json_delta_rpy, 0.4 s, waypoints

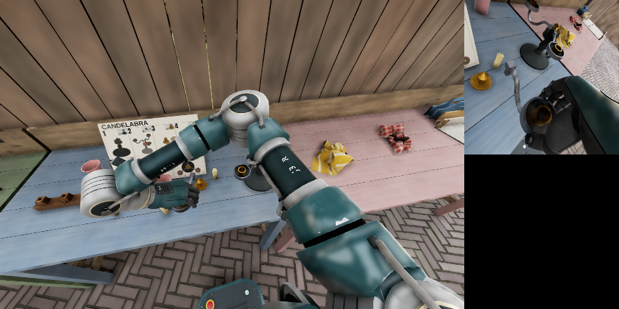R 389 83 195, 5 -1 -100, 27 -96 2, 57, tips 16 13 124, 22 85 126, 3 86 125, -13 79 121, -27 80 109. Base. Camera 130 -23 661, 66 -17 -74, -25 -97 0

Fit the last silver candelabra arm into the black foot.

{"arm": {"position": {"x": -0.1, "y": 0.5, "z": 0.4}, "rotation": {"roll": -0.1, "pitch": -0.1, "yaw": 0.0}, "grip": 0.44, "thumb": {"thumb_x": 3.1, "thumb_y": 46.0, "thumb_z": -15.0}, "index": {"index_x": -1.2, "index_y": -29.4, "index_z": -5.8}, "middle": {"middle_x": 1.7, "middle_y": -18.0, "middle_z": -3.0}, "ring": {"ring_x": 0.0, "ring_y": -0.2, "ring_z": -0.1}, "little": {"little_x": 0.0, "little_y": -0.4, "little_z": 0.0}}, "base": {"forward": -37.3, "left": -57.0, "turn_left": -3.1}}
